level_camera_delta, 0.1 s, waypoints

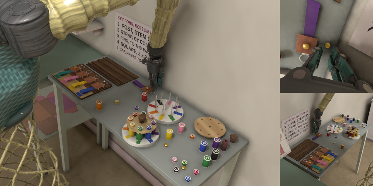R 155 872 1364, 12 99 10, 72 -15 68, 25. Base. Camera 905, 4 57 82, 100 -7 0

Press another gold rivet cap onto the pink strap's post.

R500514499500500500500 B500500500
